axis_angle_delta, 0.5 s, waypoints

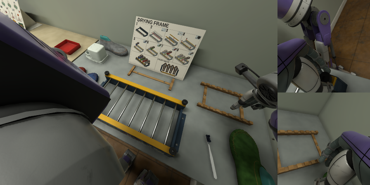R 494 -140 195, 0 1 -100, 86 -51 0, 33, tips 15 23 124, 24 71 126, 6 71 125, -10 40 66. L 97 411 91, 1 0 -100, 46 89 1, 18, tips 16 -28 125, 24 -60 126, 6 -62 125, -10 -43 56. Base. Head 40 57. Camera 122 45 540, 41 35 -84, 65 -76 0

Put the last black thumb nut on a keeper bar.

right position: 0.0 0.0 0.0; gripper: 3.3; thumb: 0.0 0.0 0.0; index: -0.1 0.0 0.0; middle: 0.0 0.0 0.0; ring: 0.0 0.0 0.0
left position: 0.1 -0.1 0.0; rotation: 0.00 0.01 -1.00 41.2; gripper: 0.4; thumb: -0.1 -1.9 -0.6; index: -0.2 0.7 -0.2; middle: 0.0 0.9 -0.4; ring: 0.0 0.0 0.0
base: 0.0 0.0 0.0
